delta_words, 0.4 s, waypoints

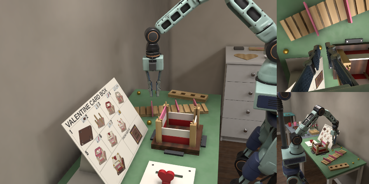R 50 488 1102, 0 100 0, 99 0 -12, 18. Base. Camera 1464, -2 40 92, 100 6 0

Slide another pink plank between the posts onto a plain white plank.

R left 13 down 80 away 78 ccw 6 open 1 B500500500
